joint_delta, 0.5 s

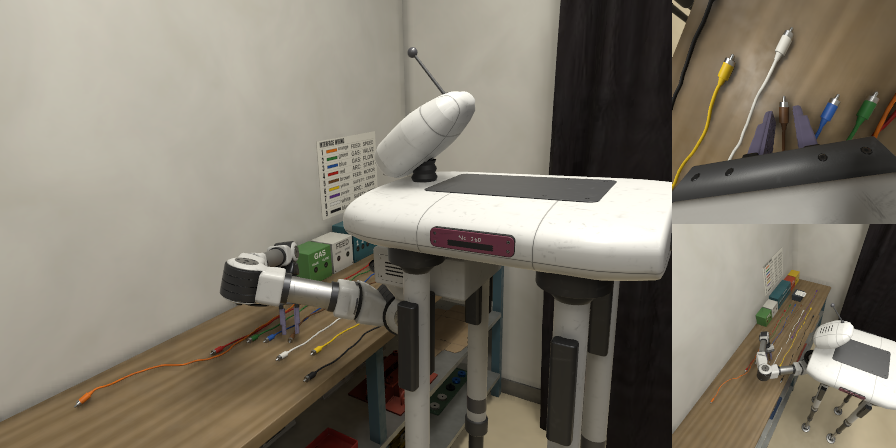R joints -49 107 94 117 69 103 163, 608 -4 30, -27 32 -91, 76 65 0, 26. Torso joints 558. Base. Camera -291 876 668, 60 -75 -26, -79 -61 -7

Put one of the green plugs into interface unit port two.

R467547457446395525404500 B500500500
